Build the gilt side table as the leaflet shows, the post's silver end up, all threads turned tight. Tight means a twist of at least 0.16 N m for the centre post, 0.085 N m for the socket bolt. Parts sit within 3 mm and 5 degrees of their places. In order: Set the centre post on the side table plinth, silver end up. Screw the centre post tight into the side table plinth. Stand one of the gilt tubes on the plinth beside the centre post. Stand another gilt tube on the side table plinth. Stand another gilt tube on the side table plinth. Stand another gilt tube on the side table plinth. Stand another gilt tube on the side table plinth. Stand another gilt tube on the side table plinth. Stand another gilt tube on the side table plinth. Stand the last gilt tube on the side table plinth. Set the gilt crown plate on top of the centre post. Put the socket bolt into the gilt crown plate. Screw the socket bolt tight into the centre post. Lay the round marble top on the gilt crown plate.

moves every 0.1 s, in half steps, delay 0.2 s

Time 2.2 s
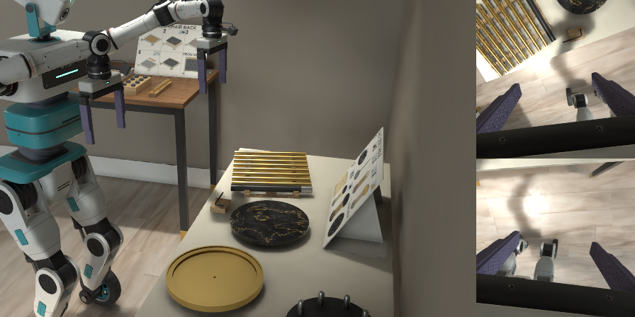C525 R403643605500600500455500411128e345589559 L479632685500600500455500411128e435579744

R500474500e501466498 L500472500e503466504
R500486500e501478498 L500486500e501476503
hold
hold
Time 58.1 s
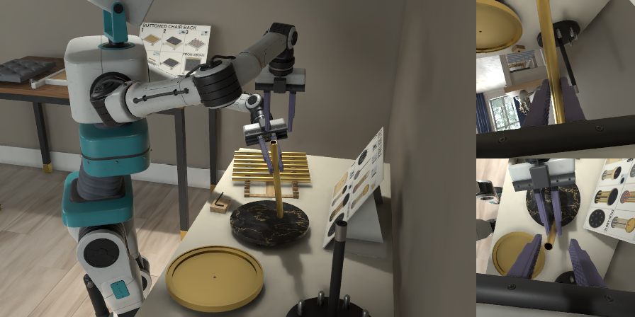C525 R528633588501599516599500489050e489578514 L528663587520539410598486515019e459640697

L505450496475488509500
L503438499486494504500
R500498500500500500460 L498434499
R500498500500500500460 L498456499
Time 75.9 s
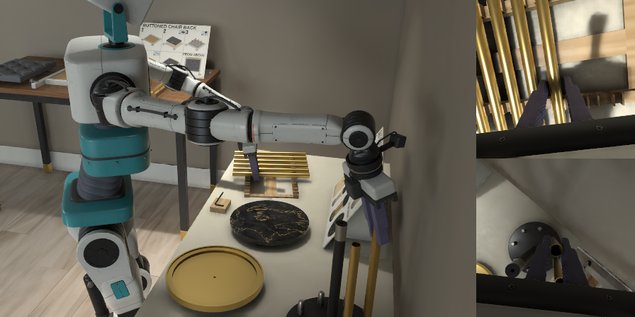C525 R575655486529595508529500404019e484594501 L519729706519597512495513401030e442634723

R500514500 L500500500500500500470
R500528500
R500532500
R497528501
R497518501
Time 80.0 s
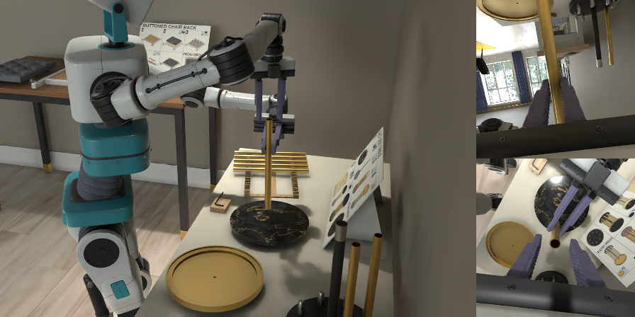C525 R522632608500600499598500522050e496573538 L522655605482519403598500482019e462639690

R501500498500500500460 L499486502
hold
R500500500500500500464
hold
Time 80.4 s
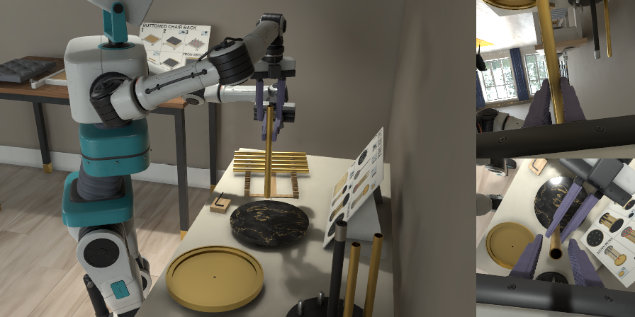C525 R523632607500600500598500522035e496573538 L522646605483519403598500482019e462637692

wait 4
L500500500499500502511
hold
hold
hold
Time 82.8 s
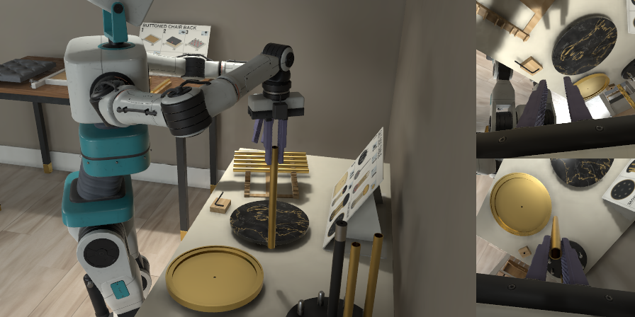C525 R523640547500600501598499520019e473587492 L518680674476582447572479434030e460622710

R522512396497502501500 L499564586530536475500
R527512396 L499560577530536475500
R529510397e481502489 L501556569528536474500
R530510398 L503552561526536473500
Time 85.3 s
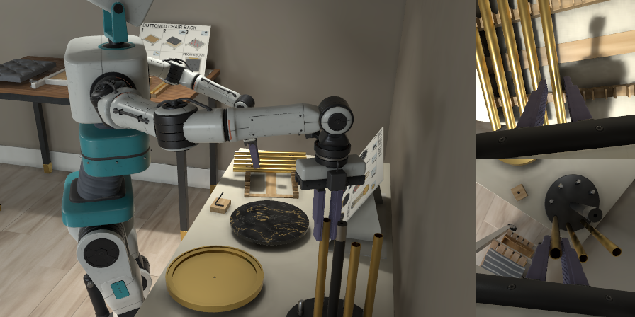C525 R544651481500600500598500519019e470592489 L519722715519597513495515401030e439631727

R500512500 L500522504
hold
R499498502
hold
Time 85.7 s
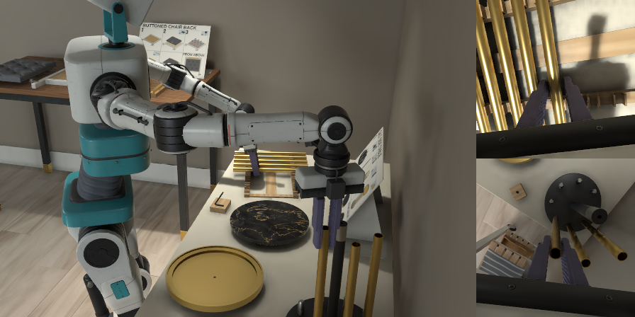C525 R544655481500600500598500519019e470593488 L520729716519597513495515401030e440634725

R500500500 L500500500500500500470
R500512500
R500526500
R500532500
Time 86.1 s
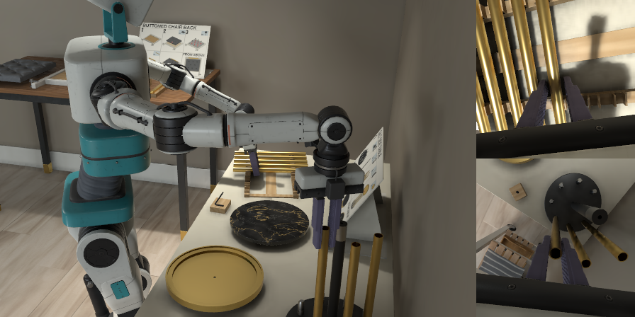C525 R544655481500600500598500519019e469593488 L520729716520597513495515401030e440634725

R500528500
R499518502
R499508502500500500517
hold
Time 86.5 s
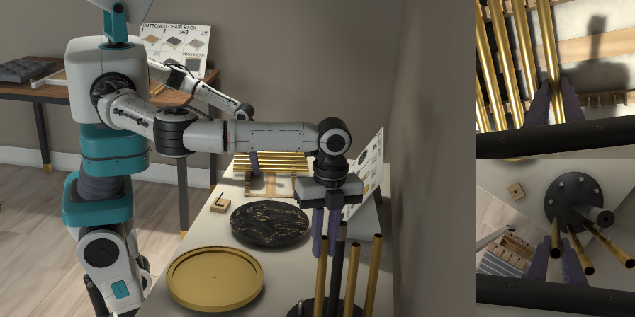C525 R544662481500600500598500519019e469595488 L520729716520597513495515401019e440634725

R500500500
hold
R500492500500500500514 L500494500
R500452500 L500462500
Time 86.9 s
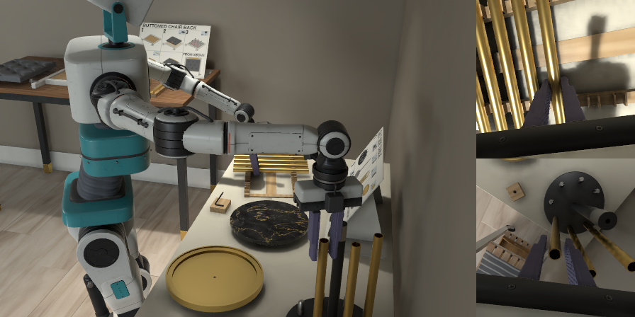C525 R544663481500600500598500519036e469595488 L520729716520597513495515401019e440634725

R499414506503502499500 L500428500499498502500
R494418540507504499500 L499420493489488508500e503462515
R492446578512506502500 L494430481476478514500e515466506
R490470602511506504500 L496434461469474519500
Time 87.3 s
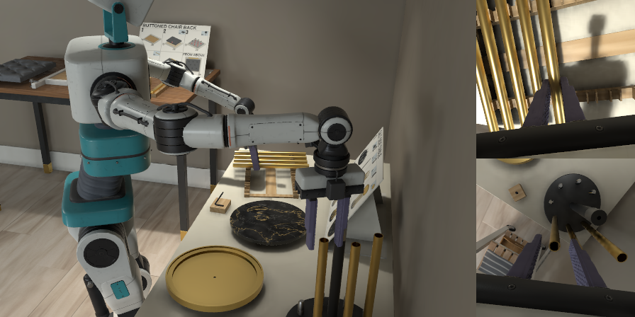C525 R544653482501600501598499518050e469593488 L519721716519597513495515401019e439631727

R489480612510506503500 L497436443467472523500
R488484614509504500500 L497436426466470525500
R489488612509504500500 L497436414466470525500
R488490614508504502500e514488512 L501438402468472526500
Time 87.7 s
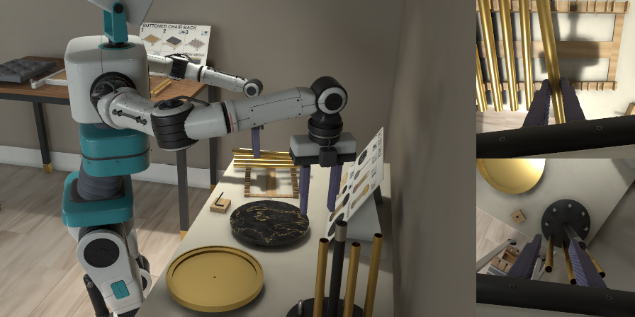C525 R542644502500600508599499514050e469591488 L518707708503600494514494401019e444625726

R488490614508504502500 L503440394468472526500
R488488614508502502500 L506444389468472526500
R488490614508502502500 L507448387470472525500
R490490615506504501500 L510452385470474525500
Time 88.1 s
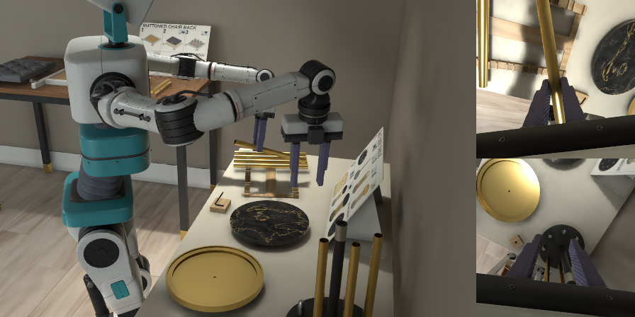C525 R539641527500599513599499511050e471589490 L518693687488594468538475411019e452624718

R489490612507504499500 L511454383470474527500e530502453
R489488612509502500500e531480535 L514456382470472527500e528504454
R489488612508502502500 L516456383470472527500e523510453
R489488612506502501500 L517458386470472529500
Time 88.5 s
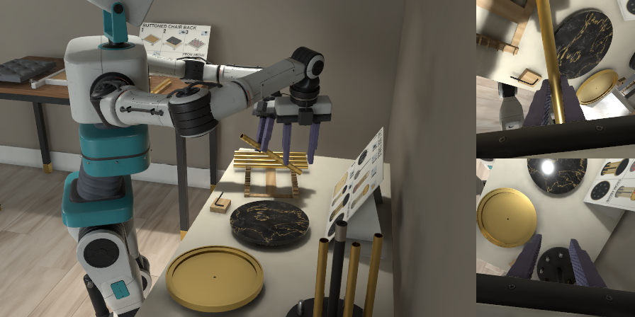C525 R537639552500599517600499508050e478587496 L520682661478580444562467429019e460625708

R489490612506502501500 L518460391470470529500
R489488612507504499500 L519462399470470529500
R488488614507504499500 L518462408470470529500
R488488614506502501500 L519462419470470529500
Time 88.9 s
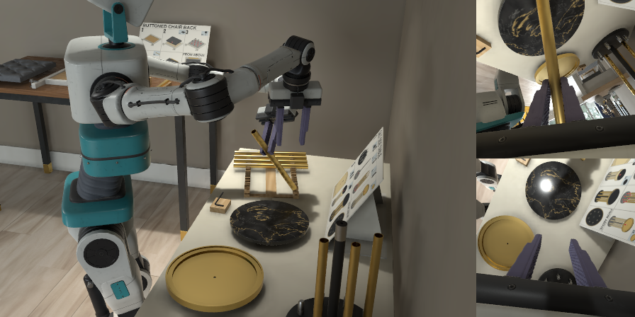C525 R534637577499598521600500507050e486582507 L524673636477560423582470452019e465627697

R489488612506502501500 L518464433472470530500
R489488612509504500500 L515464447472470530500
R489488603509504500500e519484565 L512462461473472529500e474536515
R492492564 L509454480479476523500
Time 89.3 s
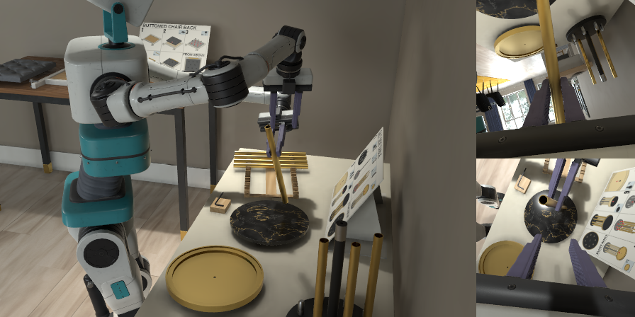C525 R532634602499597525600500504050e493579522 L528665618485536408596483478019e464634691

R497496521 L505446491486484517500
L502436496493492508500
R501500498501500498460 L501434498
R500500500501500498460 L499456502498500499500
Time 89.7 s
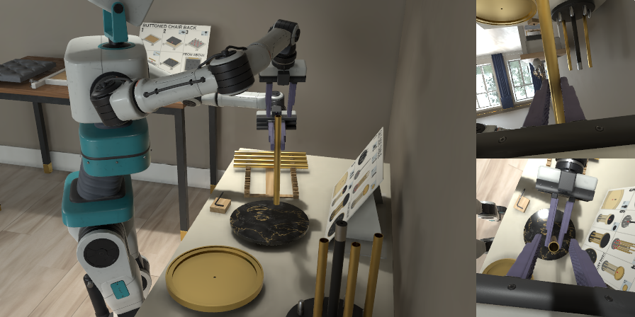C525 R530632617499596529600500502050e496577531 L530655612497519402600499497019e459640696

R500500500500500500460 L499486502
R501500498
hold
R500500500500500500471
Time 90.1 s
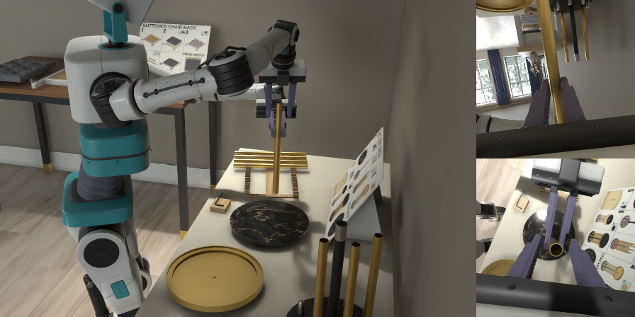C525 R530632617500596529600500502050e496577531 L530646612498518402600500498019e459638698

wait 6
R501500498
hold
hold
hold
L500500500500500500511
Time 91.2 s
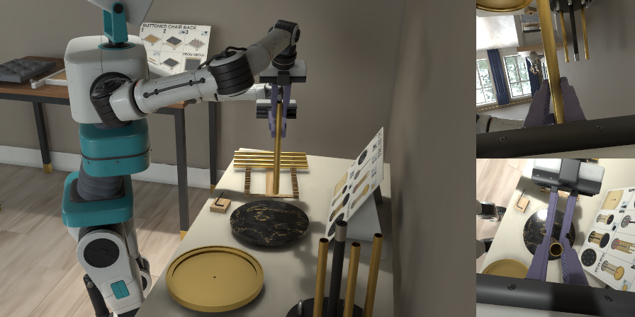C525 R530632617499596529600500502019e496577531 L530646612498518402600500498019e459638698

hold
hold
R500500500
L499500502
hold
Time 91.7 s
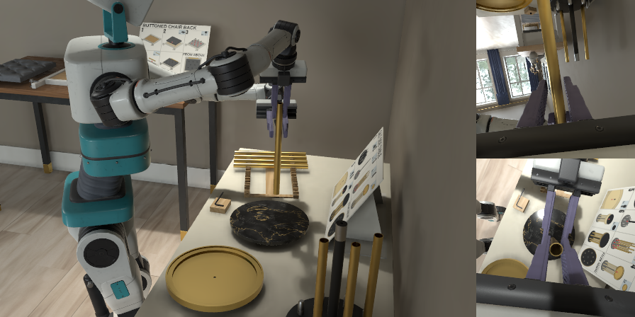C525 R530633616499596529600500502019e496577531 L530646612498518402600500498030e459638698

L500496525501502498500
L500488566502502496500
R511502476500506500500 L501490582510508490500
R530508437500518500500 L496506566520520479500
R545512404500526500500 L492518548530528471500
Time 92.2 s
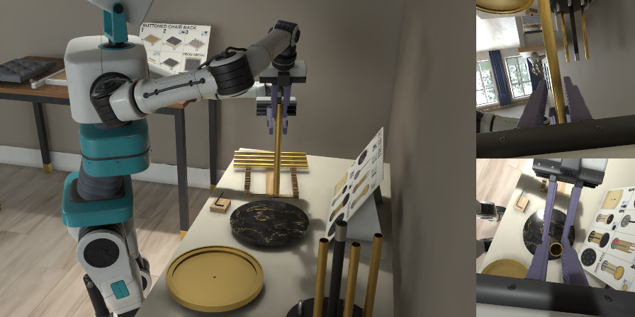C525 R530633616499596529600500502019e496577531 L530645618498519402600499497030e458637701

R548512396500530500500 L492528548533530468500
R544512399500530500500 L491536563533530468500
R543512400500528500500 L488542576532530470500
R544512399500528500500 L487548582532530470500e506460510
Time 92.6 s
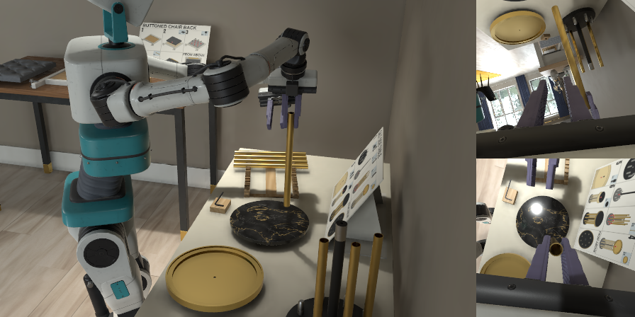C525 R539635598505596529599500485019e492580519 L529648632486539409596481478030e463626701

R545512397500530500500 L489554587534528471500
R545512397499530502500 L489560596534528471500
R545514397497528501500 L487566602534530471500
R544514399498528499500 L487570607533530473500
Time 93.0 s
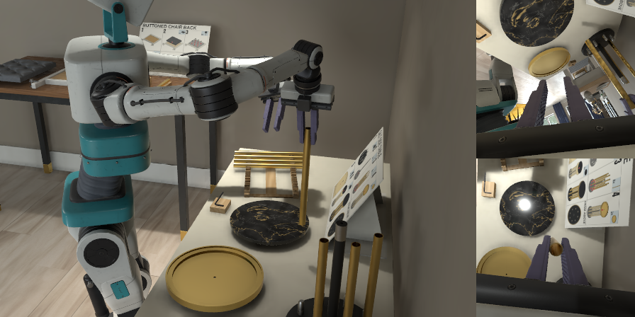C525 R549638576511595528593500463019e486583507 L526658650480564426582469452030e465618703

R542512398498530499500e481506476 L487570607532528474500
R543512396500530500500e485502482 L488570605532528474500
R542510398500528500500 L490572606534528475500
R542512398498528499500 L491574604533528477500e466504541
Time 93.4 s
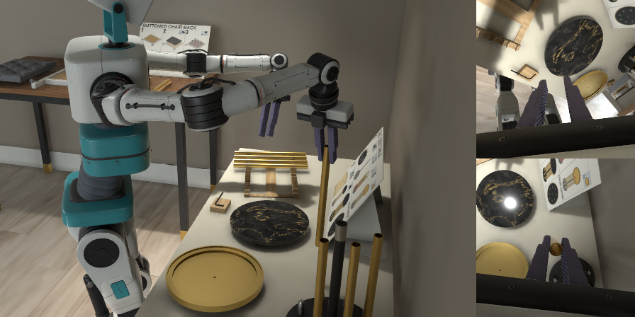C525 R558641553516596524582500443019e482586501 L524673673482584449562469428030e461618710

R542512398498530499500 L489574603531528476500
R543512396498530499500 L490572602532530474500
R543510396498530499500 L492574598534532475500
R541510399498528499500 L493570587533532477500
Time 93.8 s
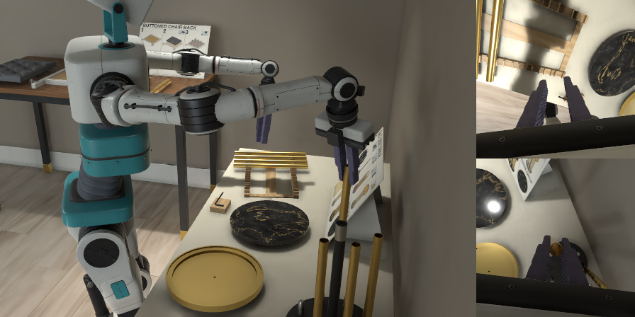C525 R568644530521596520568501427019e481588499 L521690696490596474539480410030e453620719

R540510406498528499500 L496564575530530478500
R535508423499524497500 L498558563529530477500
R520504459 L500556550530530478500
R506498489498504499500 L501546535528528481500
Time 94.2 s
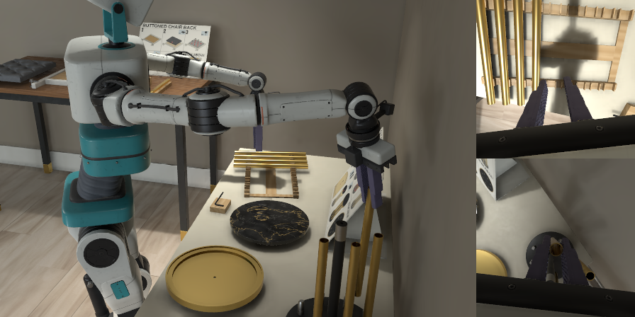C525 R577647508525596515550501414019e486590505 L520705716504600499513499401030e444624727

L502524517515516490500
R501498503 L502506505505506496500
hold
hold
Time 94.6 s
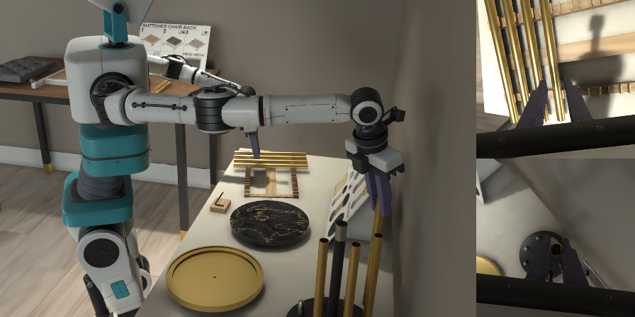C525 R579647503526596513545500411019e488590508 L520714724518597515495516401030e438627730

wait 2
R499498502
hold
R498496499
hold
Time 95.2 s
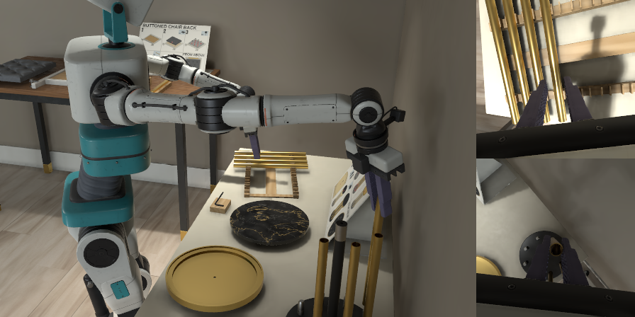C525 R580648503526596513545500411019e488590508 L520714724519597515495517402030e437627730

hold
R497510496501500498500 L501520503
R494520494 L500542504497498501500
R494522494501500498500 L499550506
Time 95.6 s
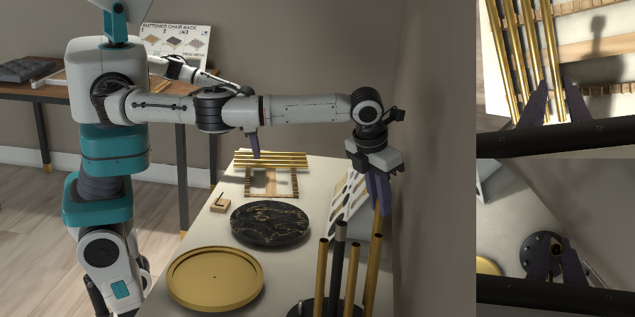C525 R579647503526596513545500411019e488590508 L520714724519597515495517402030e437627730

R498518499 L501546507e509514487
R500520500 L501544507
R499520502 L502536505
R497512501 L498520504
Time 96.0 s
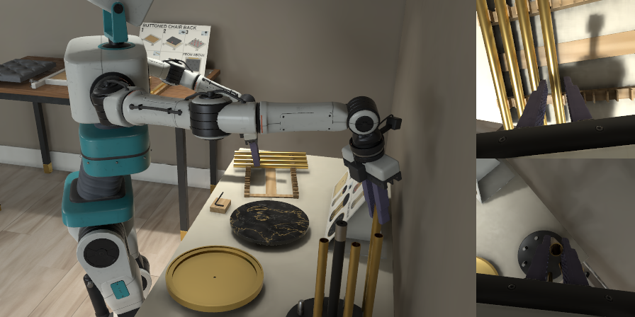C525 R579652502528595514545500411019e486592504 L520724725518597514496515401030e439631727

R498504499
L500500500
hold
R500500500 L500500500500500500470
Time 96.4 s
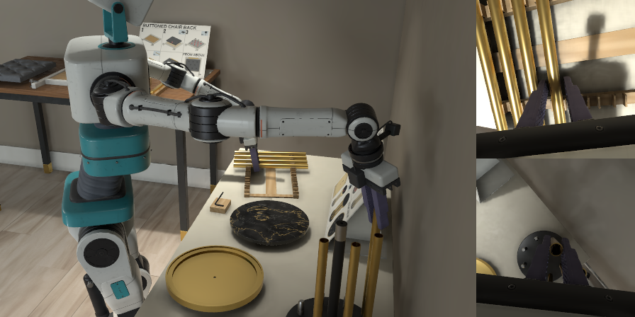C525 R579655502528595514545500411019e485594503 L520729726519597514495515401030e440633725

R500512500
R500526500
R498530499
R498528499
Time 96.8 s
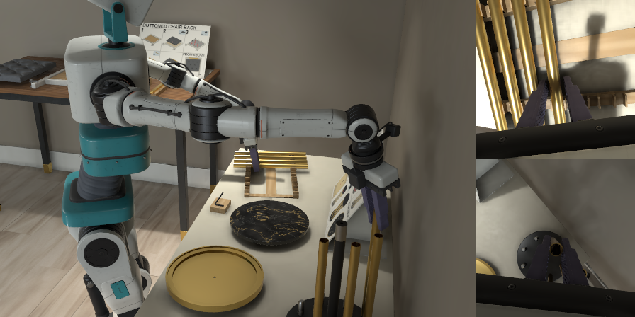C525 R579656502528595514545500411019e486594503 L520729726519597514495516401030e440633725

R500518500
R499508502500500500517
R499502502
hold
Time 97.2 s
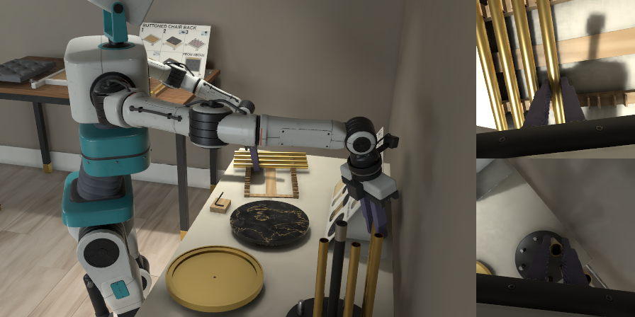C525 R579662502528595514545500411019e485597503 L520729726519597514495516401019e440633725

hold
R500492500499500502514 L500494500
R500450500 L500462500
R498410504500496500500 L503426499498498499500
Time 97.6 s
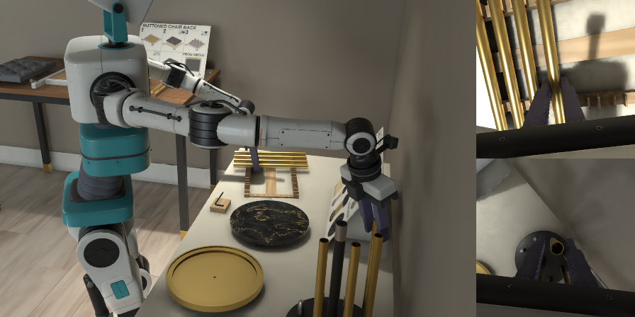C525 R579663502528595514545500411036e485597503 L520729726519597514496516401019e440633725

R488420523496480503500 L500418488490486506500
R479452548489464508500 L497428471478474515500
R471476578488460509500 L499436447469468519500
R463482598489462508500 L500436425468466521500
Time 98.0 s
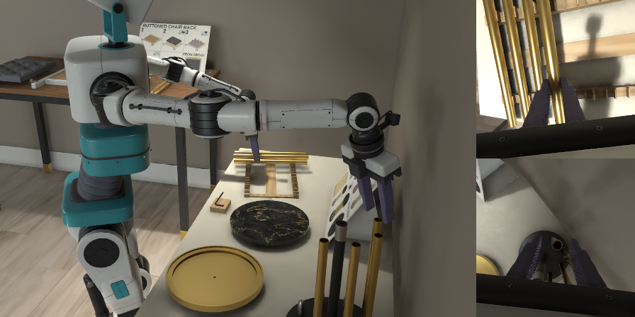C525 R577648504526595514551499414050e486591504 L520717725516598512500512401019e439628729

R456482606493466505500e489478494 L503436403468466521500e540482472
R457484609494472506500 L507438392468466521500e542484468
R459488610494474506500 L508442386468468521500e537494466
R459488612494476506500 L510448382469472519500e538494464
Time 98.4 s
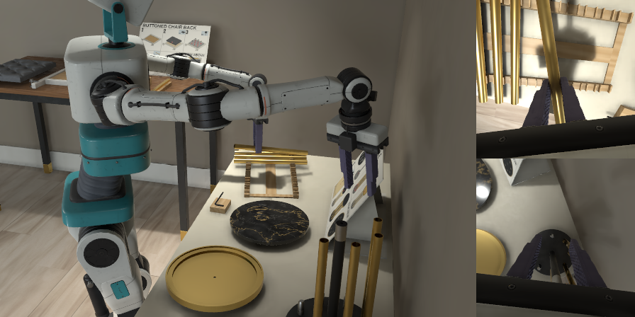C525 R570643524517598512573495432050e485586504 L520703709499600490525491404019e446624724

R459486610495476504500 L512450381469472519500
R459488610495476504500 L512452381471472520500
R459490608495478504500 L515454381471474520500
R460488610497480505500 L518456380471474520500
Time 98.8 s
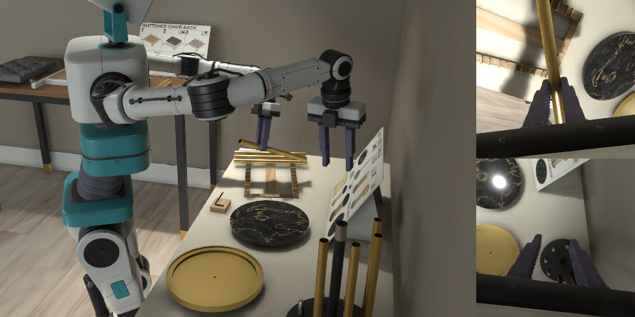C525 R561640548512599510585495448050e486583508 L522691683488593465549475417019e455623716

R460488610497480505500 L518456380468472521500
R459488608495478504500 L518456380467472523500
R459488608495478504500 L521458382466472525500
R459488608495478504500e521478575 L522458384465472527500
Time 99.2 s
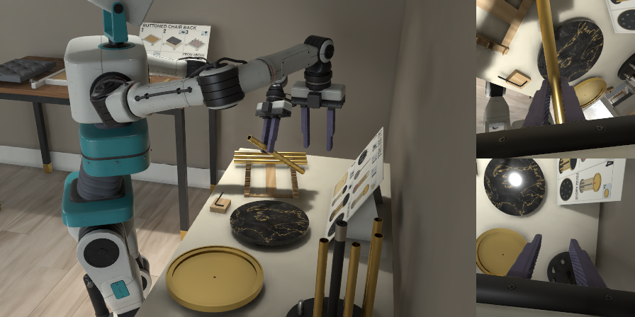C525 R552638572507599507593496462050e491579518 L525681657483580442570468436019e462624704

R459488608495478504500 L522458396467470527500
R461486609495476504500 L521460407467470527500e507514470
R459486608494474503500 L521460420466472529500
R463488601494476503500 L520460434466472529500
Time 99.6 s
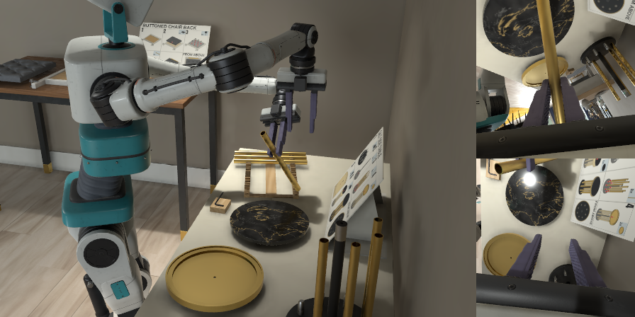C525 R543635596503600504598498479050e496575534 L530672632483558420588472461019e466627692

R477492563496486503500 L517460448468470530500
L515460460469472528500
L511454476476478523500
L506444489481484517500
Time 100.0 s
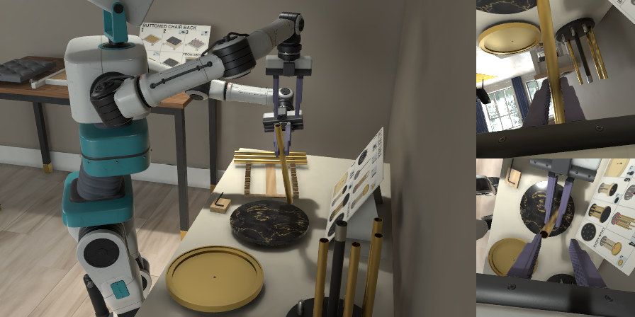C525 R535633616500600499600500495050e497573552 L534663616492533406598487487019e465633689

L503432499490490510500
R499500502500500500460 L499432502
R500500500500500500460 L498456499
R501500498500500500460 L500486500
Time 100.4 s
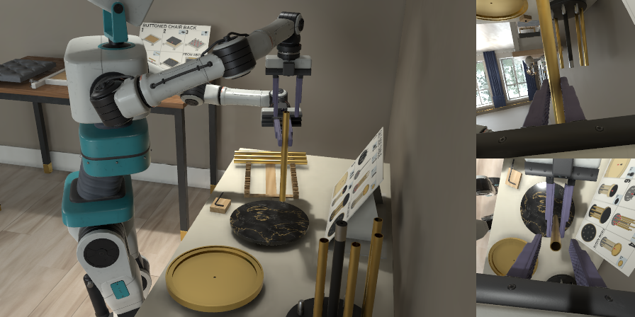C525 R535633616500600500600500495050e497573552 L536652613501518402600501501019e461638693

L500498500498502499500
R500500500500500500464
hold
hold
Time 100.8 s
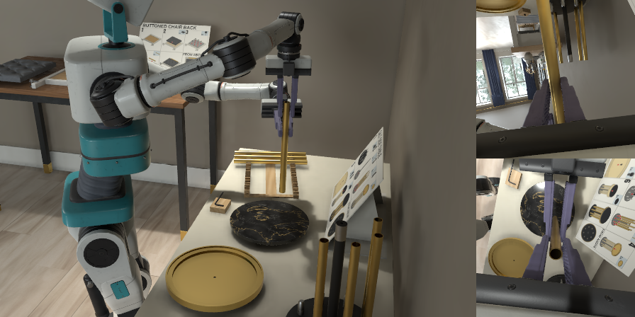C525 R536633616500600500600500495019e497573552 L536646613501518402600500501019e461636695

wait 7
R500500500
hold
hold
L500500500500500500511
hold
hold
hold
R500500500
hold
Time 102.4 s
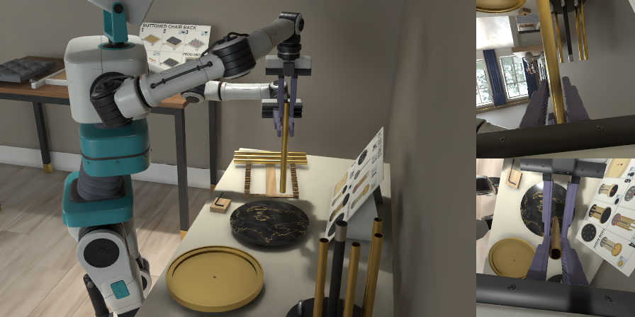C525 R535633616500600500600500495019e497573552 L536646613501518402600500501030e462636694

L500496525501500498500
L499490568504502497500
R500502475 L496494587513510489500
R500506429 L491510570524520477500
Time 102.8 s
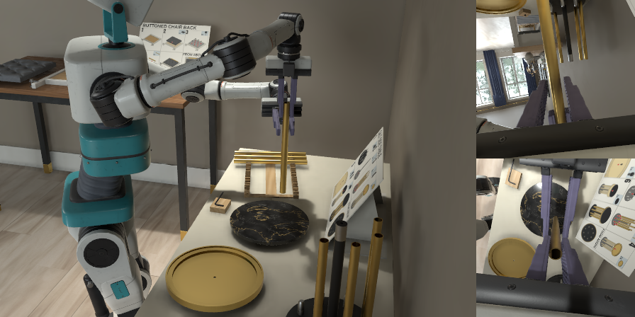C525 R536633616500600500600500495019e497573552 L536645617501519402600499500030e461636695

R500510395502498501500 L487526557532526470500
R499512388 L486538563535528469500
R498512392499498502500 L484548580534528471500
R499512393 L482556592536530472500
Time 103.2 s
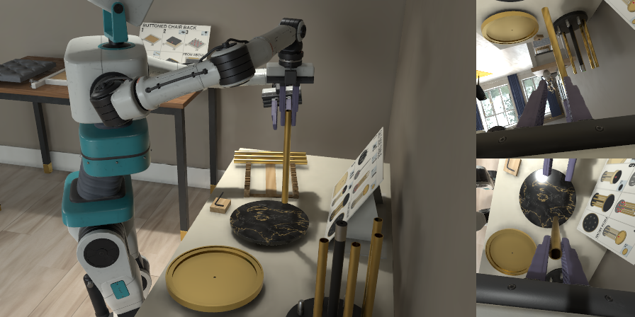C525 R536635599501600501600499496019e496574538 L534648633491537408597483484030e464627699

R500512391 L480562599537530470500e501466519
R499512390499498502500 L480566603536530472500
R498512392 L479570609535528473500
R500512391 L481570610534528475500
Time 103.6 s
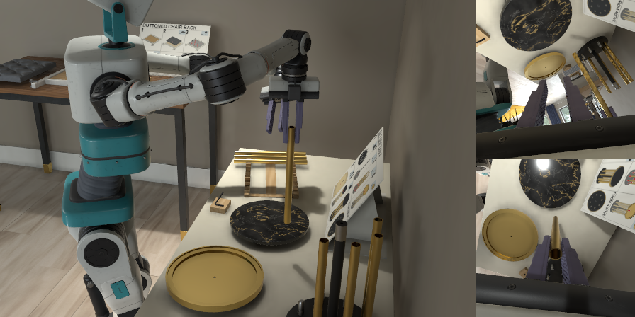C525 R536638575500600500600500496019e491577518 L530661653484563424585470457030e466619701

R500512391500498500500e454516434 L483572611534528475500
R500512391 L483568611533528477500
R498510392 L483568611532528479500
R498512392497498501500 L485568610533528477500
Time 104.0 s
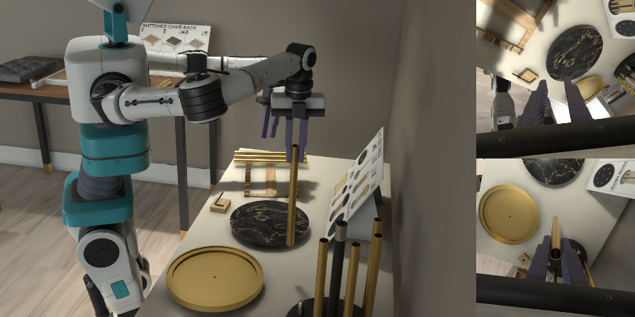C525 R536641551500600501600500498019e482582502 L525677678484583446567469433030e462618708

R500512391 L485568610535530478500e464506544
R500512391 L487568611535532478500e463504543
R500512391500498500500 L489566608533532477500
R500512391 L489564603533534477500
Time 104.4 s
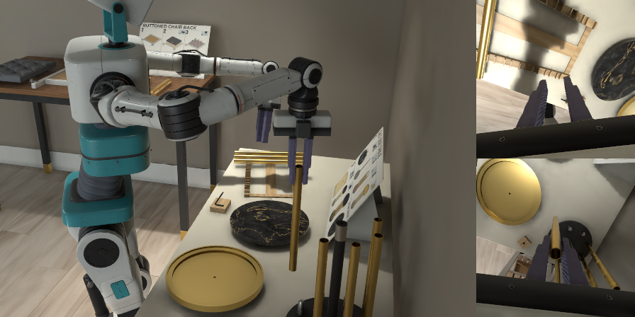C525 R536644527500600500600500499019e472587491 L522692703490596472545480413030e455620717

R499512393 L494560595533536477500
R499512393498498499500 L497558580533536477500
R500510416 L501552564533536477500
R499504461 L503548549533536477500
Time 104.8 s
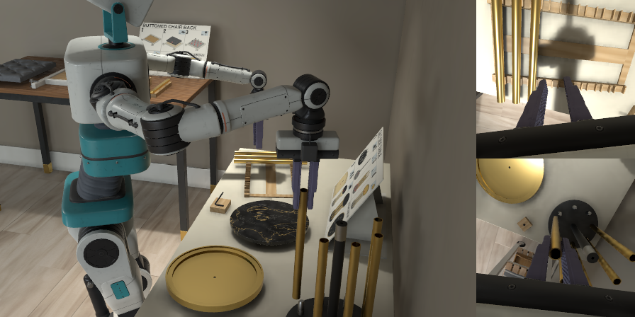C525 R536647503500600501600500500019e465592485 L520706725503600498517498402030e446623725

R501498494 L502536530526528482500
L500516512512514491500
hold
hold
